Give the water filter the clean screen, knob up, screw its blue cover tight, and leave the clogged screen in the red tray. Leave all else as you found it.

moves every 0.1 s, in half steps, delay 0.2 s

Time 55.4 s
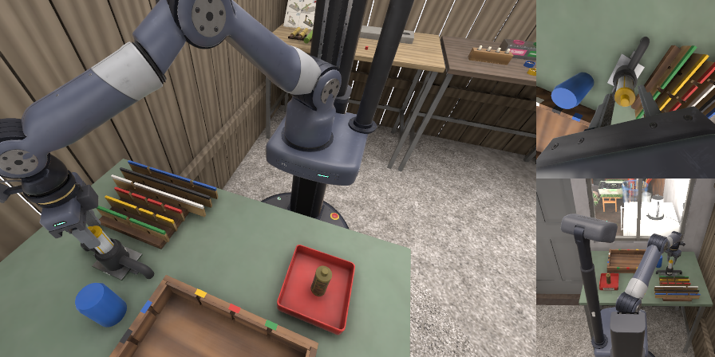C546 R412614324500600500460500592049e476525371

R524472424500486500500
R528494407500484500500
R527518406500484500500
R527532414500486500500
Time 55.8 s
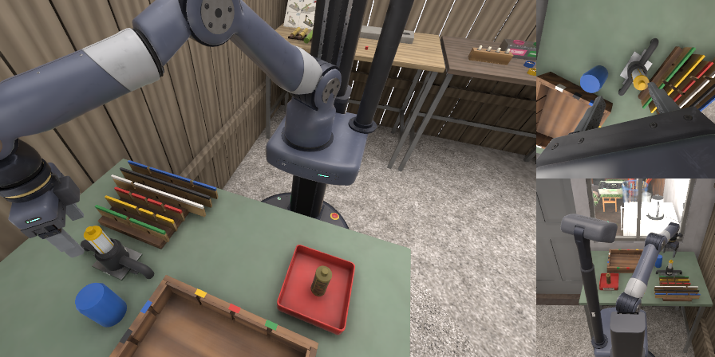C546 R416604311500600500453500588083e478530363

R519550443499490498500
R509558473
R502538493498498501500
R502514499
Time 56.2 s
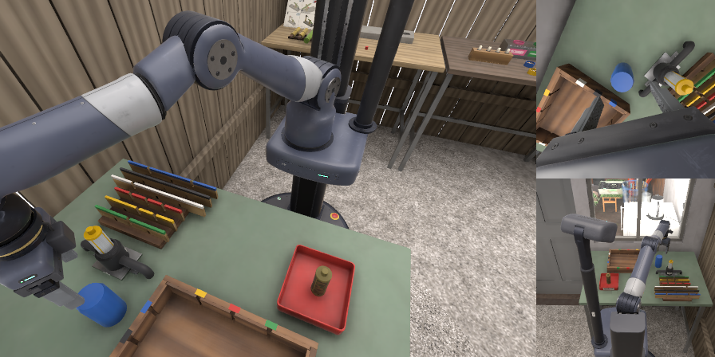C546 R420613295501600501445500584083e477541354

hold
hold
R500528500
R500558500
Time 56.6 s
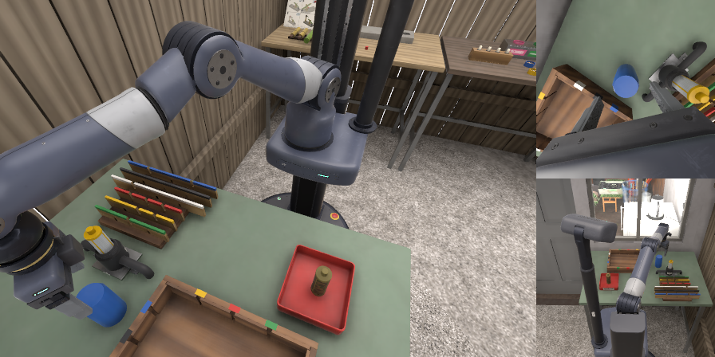C546 R420616295500600500445500583083e478541354

R501576502
R501578504
R501574502
R501562502
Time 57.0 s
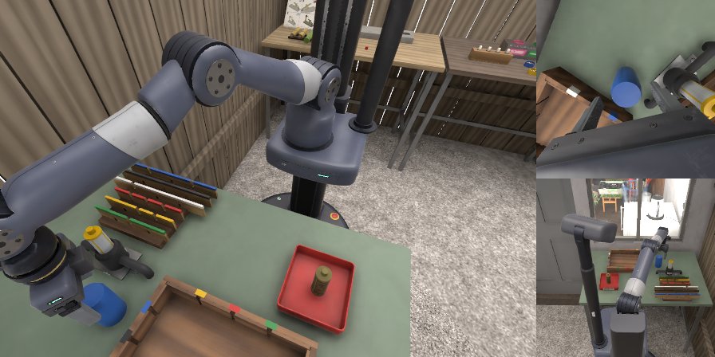C546 R421630295500600500445500583083e476547353

R501536502
hold
R500502500
hold
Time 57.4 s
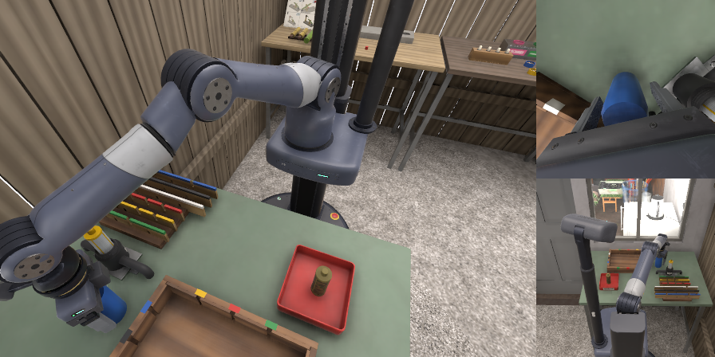C546 R420639295500600500445500583083e475551352

R501502502500500500460
R501500502500500500460
R501500502500500500460
hold
hold
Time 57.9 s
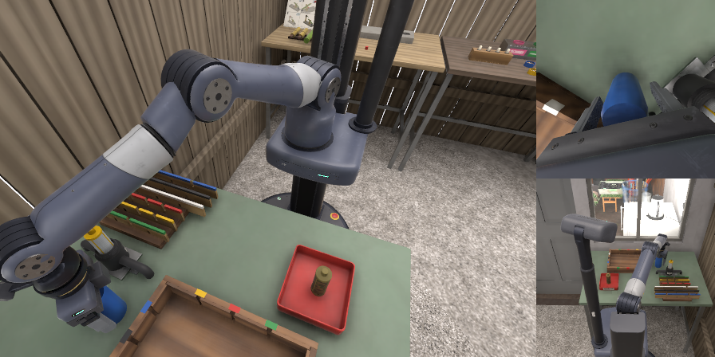C546 R421639295500600500445500583083e475551352

R500502500500500500460
R500502500500500500460
R501502502500500500460
R501500502500500500490
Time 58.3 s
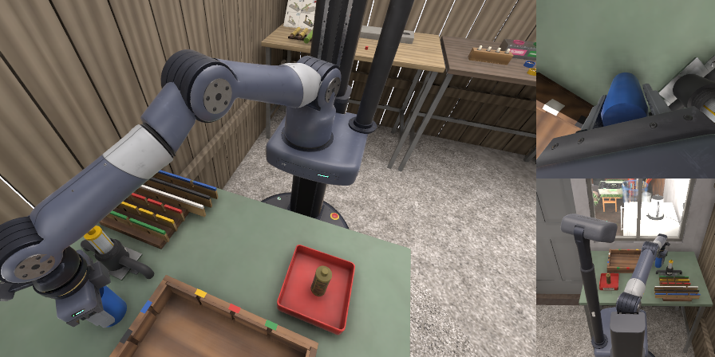C546 R420639295500600500445500583056e475551352

R500500500500500500490
R500500500500500500490
hold
hold
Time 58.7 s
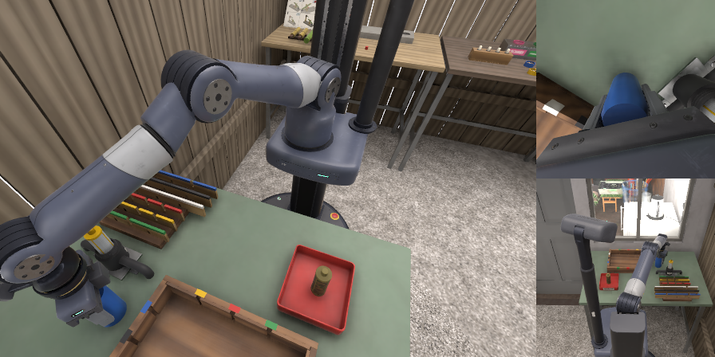C546 R420639295500600500445500583055e475551352

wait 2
R501470502
R501438502
R500414500
R500406500
R501402502
